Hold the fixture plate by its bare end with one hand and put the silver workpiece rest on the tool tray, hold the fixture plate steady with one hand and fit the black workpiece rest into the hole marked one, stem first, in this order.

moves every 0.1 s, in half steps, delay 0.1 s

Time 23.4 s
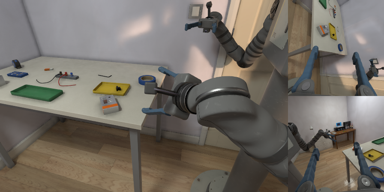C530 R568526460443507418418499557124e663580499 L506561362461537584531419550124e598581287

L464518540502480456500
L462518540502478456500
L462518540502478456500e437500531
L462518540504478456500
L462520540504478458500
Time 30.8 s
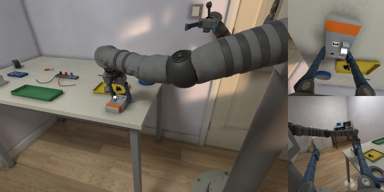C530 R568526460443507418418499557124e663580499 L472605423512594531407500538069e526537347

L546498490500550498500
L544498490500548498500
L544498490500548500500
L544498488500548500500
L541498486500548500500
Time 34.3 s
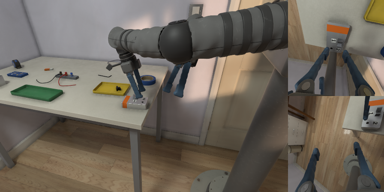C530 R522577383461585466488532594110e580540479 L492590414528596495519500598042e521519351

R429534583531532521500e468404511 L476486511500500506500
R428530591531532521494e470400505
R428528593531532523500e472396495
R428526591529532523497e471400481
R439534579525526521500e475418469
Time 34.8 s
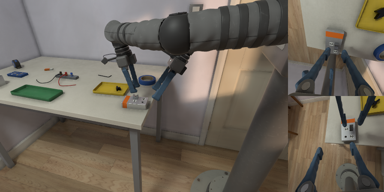C530 R507584400444583496508510599096e574520480 L488588416525597495519500598041e521517353

R451540562521520515500e479442465
R472542539512514509500e485468469
R487538521e491486476
R496524506502502502500
hold
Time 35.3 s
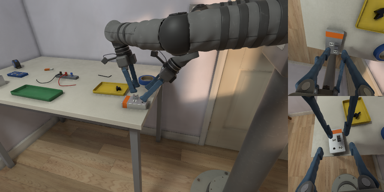C530 R500592410437577512519500598096e571512474 L488588416525597495519500598041e521517353

R500504500
hold
hold
R500512500500500500495e498496494 L500512500500500500491
R498526500e495492486 L500526500
R498546500500498500500e493496478 L500546500500498500500
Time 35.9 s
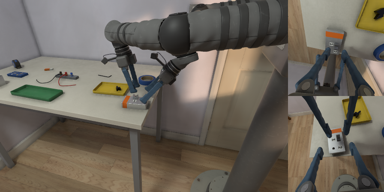C530 R500594410437577512519500598096e570512473 L488589416525597495519500598041e522518353

R498556500e493502476 L498556500
R500552500 L498552502
R500538500 L500540502
R502522500 L500522500
hold
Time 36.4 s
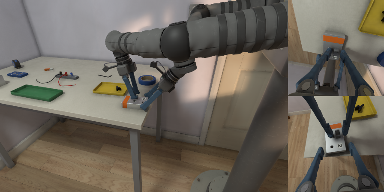C530 R499604410437576512518500598091e570514470 L488598416525597495518500598032e523523355

hold
R500502500500500500460
R500500500500500500460
R500500500500500500460
hold
hold
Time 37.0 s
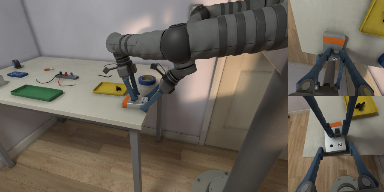C530 R499605410437577512518500598091e570514470 L488599416525597495518500598032e523523355

R500500500500500500460
R500500500500500500490
R500500500500500500490
R500500500500500500490 L500500500500500500468
hold
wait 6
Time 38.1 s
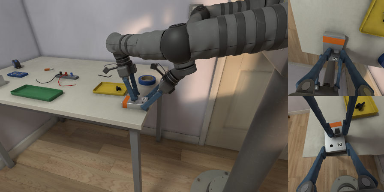C530 R499605410437577512518500598069e570514470 L488599416525597495518500598032e523523355

hold
hold
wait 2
L500490500
L500478500
L500462500
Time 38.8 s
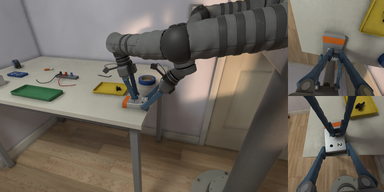C530 R499605410437577512518500598069e570514470 L488598416525597495518500598015e523523355

L500452500
L498450502
L494452504502502502500
L483464513506506512500e496488490
L467474523511512522500
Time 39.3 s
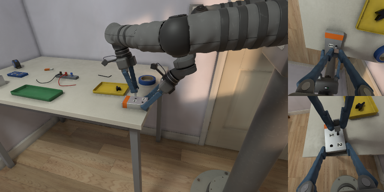C530 R499605410437576512518500598069e570514470 L487589417524597496519500598015e522518353

L455486534515516531500
L450490540517518535500
L448492542520518539500
L446494542522518539500
L446494542522518539500
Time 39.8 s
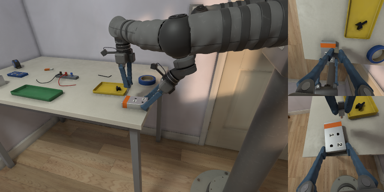C530 R499605410437576512518500598069e570514470 L477586425499600506532494595015e521519349

L444494544522518539500
L444496544522520537500
L444498546522520537500
L444500546522520537500
L444502546522522537500
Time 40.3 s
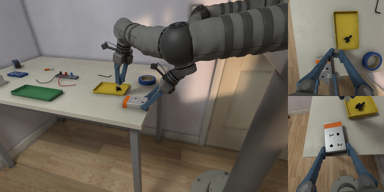C530 R499605410437576512518500598069e570514470 L465586434475594522547491588015e521523346

L444502546522522537500
L442506546522522537500
L442508546524524537500
L442512548523524535500
L440514549523526535500
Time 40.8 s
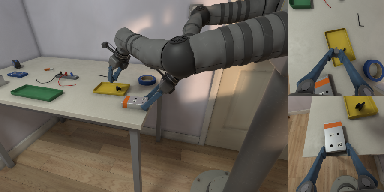C530 R499605410437576512518500598069e570514470 L453587444458581542563493577015e523531345

L440514551523526533500
L440516551523526533500
L444516548523524533500
L450522542521520529500
L459530534517516523500
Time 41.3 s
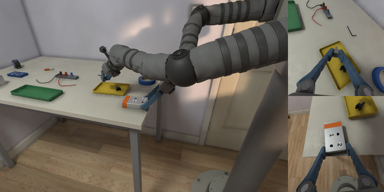C530 R499604410437576512518500598069e570514470 L442589453452564560576497565015e526538350

L473536519511510516500
L486534509
L494524500
hold
hold
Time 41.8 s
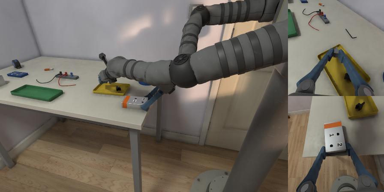C530 R499604410437576512518500598069e570514470 L438596457450556566580500560015e530543357

hold
hold
L502508500
L502516500
L504530498
L506538498
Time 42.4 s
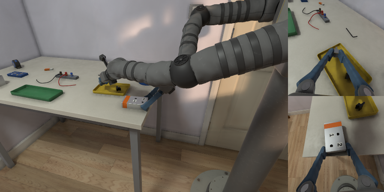C530 R499604410437576512518500598069e570514470 L438598457450556566580500560015e531544358

L504536498
L504528500
L500516500
L500508500500500500515
L500504500
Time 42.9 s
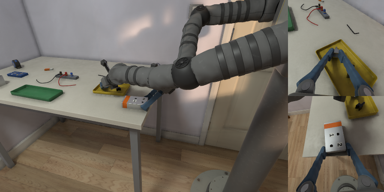C530 R499605410437576512518500598069e570514470 L439603456450556566580500560015e532546360

hold
hold
hold
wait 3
L500488500
L502474500500502500504
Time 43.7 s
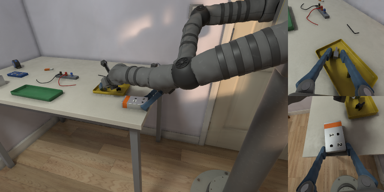C530 R499605410437576512518500598069e570514470 L439604456450556566580500560030e532546360

L514454495500506502500
L532444493500512502515
L561452485502520500500
L585468480502528500521
L593484478502530500500
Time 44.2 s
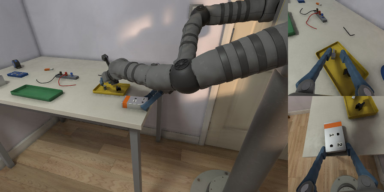C530 R499605410437576512518500598069e570514470 L445595455455555570584500554030e529545345

L585490480502528500518
R498500500 L566496487502522500500
L544498492502516500500
L524500495
L512500497500506498500
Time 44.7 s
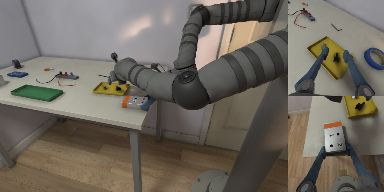C530 R499604410437576512518500598069e570514470 L459593452466554577591500540053e530547334

hold
hold
hold
hold
L502514500500500500483
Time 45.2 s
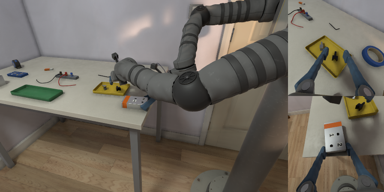C530 R499604410437576512518500598069e570514470 L460593452468555577592500539053e529547334

L504528500
L506548500
L504556500
L502550500
L500538500
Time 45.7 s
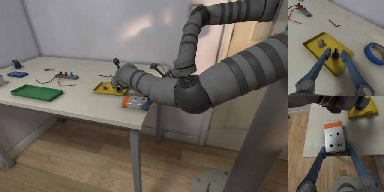C530 R499604410437576512518500598069e570514470 L461600452468555577592500539036e531550335

L498520500
L498510500
hold
L500502500500500500464
hold
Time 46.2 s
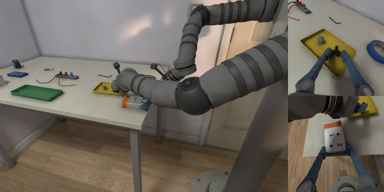C530 R499604410437576512518500598069e570514470 L461604452468555577592500539036e532552337

hold
hold
hold
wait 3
L500486500
L502470500498500500500
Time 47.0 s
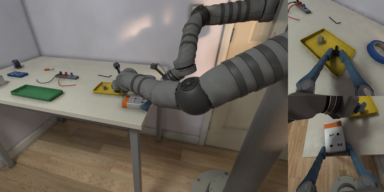C530 R499604410437576512518500598069e570514470 L461604452468555577592500539023e532552337

L508448494490502502500
L513438485478506503500
L521444475468508501500
L525458469460508502500
L527472465456508502500
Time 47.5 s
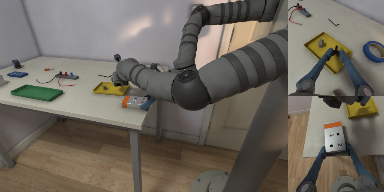C530 R499604410437576512518500598069e570514470 L463594449469563571593506536023e527542332

L529478465452510502500
L528480463452510502500
L528478463452510502500
L528480463452510500500
L529482465452510498500
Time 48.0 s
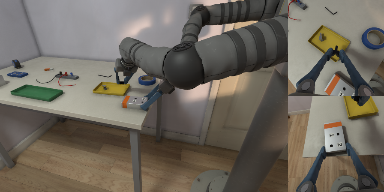C530 R499605410437576512518500598069e570514470 L469589442471582549595518526023e522527334

L529484465452510498500
L529484465452510496500
L529486465452510494500
L529488467452510494500
L529490467452512492500
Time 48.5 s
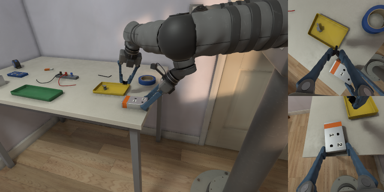C530 R499605410437576512518500598069e570514470 L475586434475595521597523512023e520513344

L527490467454512492500
L527492467454510490500
L527492469454510490500
L527494469454510490500
L527494469453510488500
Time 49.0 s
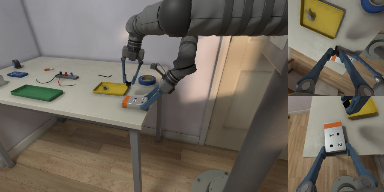C530 R499604410437576512518500598069e570514470 L480585428482598491598518498023e522504358

L527494469453510488500
L525494469455510488500
L525494471456510490500
L523496471458510490500
L523508475462510492500
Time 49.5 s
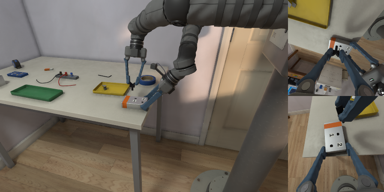C530 R499605410437576512518500598069e570514470 L485584421488591461599507486023e528501375

L517522481468508491500
L511530488
L506530494
L502520498
hold
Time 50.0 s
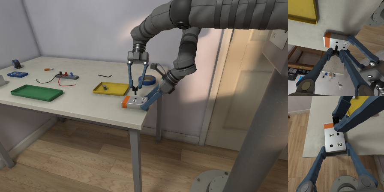C530 R499605410437576512518500598069e570514470 L488588418490584447598500481023e532506383

hold
L500500500
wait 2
L498506500498500502500
L498512500
L498516500
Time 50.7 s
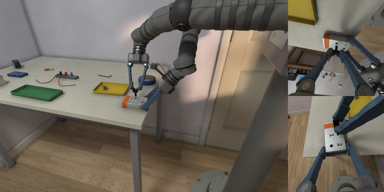C530 R499605410437576512518500598069e570514470 L488589418490584447598500481023e532506383

L498516500500500502500
L500516500
L500514500
L500512500
L500510500
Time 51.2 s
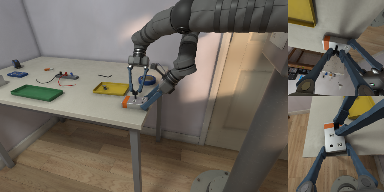C530 R499604410437576512518500598069e570514470 L488592418489584446598501481023e533509384

hold
hold
hold
L500508500
L500516500
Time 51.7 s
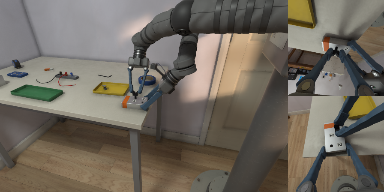C530 R499604410437576512518500598069e570514470 L488594418489584446598501481023e533510384

L500524500
L500526500
L500522500
L500516500
L500510500
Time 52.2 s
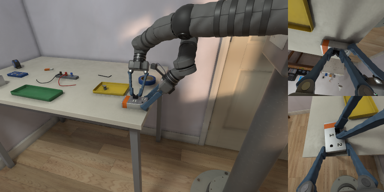C530 R499604410437576512518500598069e570514470 L488598418489584446598501481023e534513385

hold
hold
L500506500500500500517
hold
hold
hold
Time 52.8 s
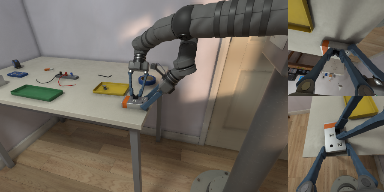C530 R499605410437576512518500598069e570514470 L487598418488583446598502481040e534514386

hold
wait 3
R500500500500500500523
hold
hold
hold
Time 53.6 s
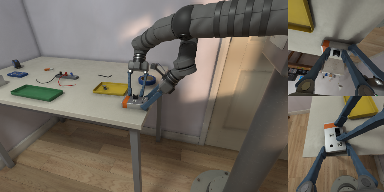C530 R499604410437576512518500598081e570514470 L488598418489583446598501481040e534514386

hold
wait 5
R500498500 L502504498
R500484500 L502492498
R502464500 L504478496500498500500
R514434501 L510458492502488502500
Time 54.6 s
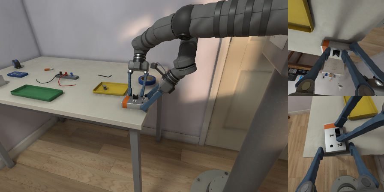C530 R499602410437576512518500598093e570513470 L488597418489583446598501482041e534513385

R532412501500500498503 L515446485504476502500
R556398502 L523448477504464502500e474466461
R576398503 L527458473506458502500
R584408502e513412521 L529470473506454504500
R578422503 L527474475506454504500
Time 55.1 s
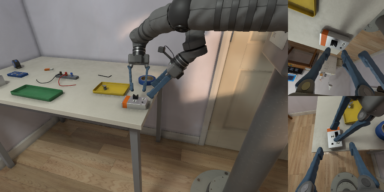C530 R511583411437577511518501598096e571497476 L492588413499585448600504505041e529506377

R560442501 L527480477506452504500
R540460502 L525484479506452504500
R522478501 L523488481506452502500
L521490485506454502500
L520494489506454502500
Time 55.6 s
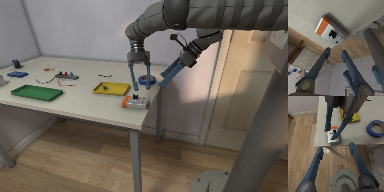C530 R519575411437577511518500598096e573489478 L498584409514588454592505538041e525504367

L520496491506454504500
L518500493506454504500
L514504495506454504500
L512508497506454504500
L508510500506454504507
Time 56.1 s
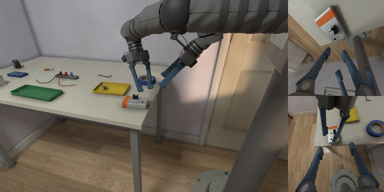C530 R519574411437577512518500598096e573489478 L501584408524590464577506564041e522505360

L506514502506454504500
L502518504508454504525
L500522504508454504500
L496524504508454504540
L494526506506454504528
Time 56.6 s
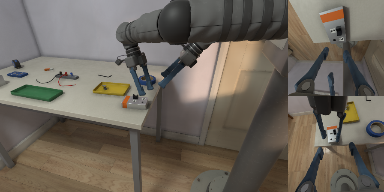C530 R519574411437577512518500598096e573489478 L502588409531593479549504587080e520512350

L492526508506454504512
L492526506506460502500
L494522506506466502504
L494518504504474502500
L496512504502482502500
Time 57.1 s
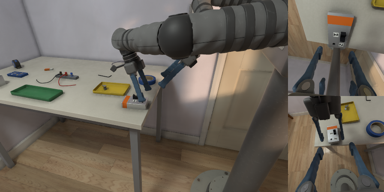C530 R519575411437577512518500598096e573489478 L500593410534594491523501597096e520518345

L498506502502490502500
hold
hold
hold
hold
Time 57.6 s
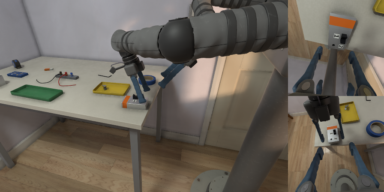C530 R519575411437577512518500598096e573489478 L500594410533594494518500598096e520519344

L500512500500500500493
L500528500
L500546500
L502558500
L500552500
L500540500
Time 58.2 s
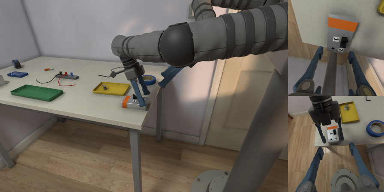C530 R519575411437577512518500598096e573489478 L500601410534594494518500598089e522524345

L500522500
hold
L500504500
L500502500500502500460
L500500500500502500460
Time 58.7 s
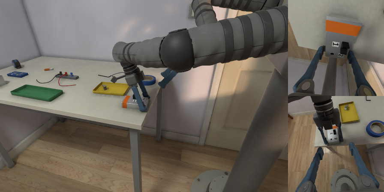C530 R519574411437577512518500598096e573489478 L500605410533594494518500598089e522525346

L500500500500500500460
hold
L500500498500500500460
L500500500500500500490
L500500498500500500490
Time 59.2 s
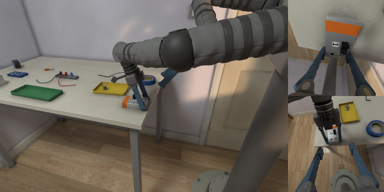C530 R519575411437577512518500598096e573489478 L500605410533594493519500598069e522525346

L500500500500500500490
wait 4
L498500502500494500500e502510500
L494500504500488500500
L488500508500476498500
L483500513500464500500
